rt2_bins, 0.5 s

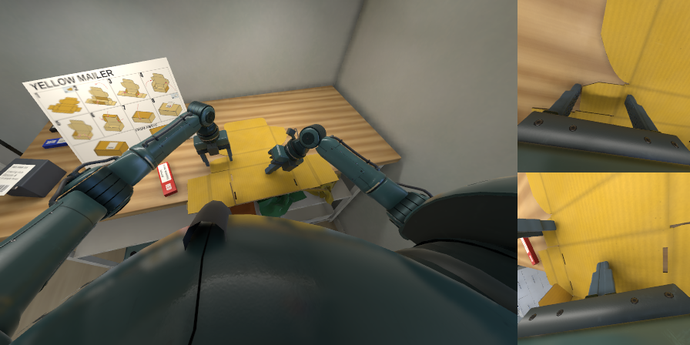R 464 -135 796, 16 54 -83, 8 -84 -53, 0. L 556 40 796, 1 -6 -100, 2 -100 6, 80. Base. Head -13 54. Camera 98 -16 1303, 58 -13 -80, -22 -98 0

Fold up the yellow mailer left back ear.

0 128 128 128 128 128 128 255 129 120 128 128 128 128 69 128 128 128 128 128
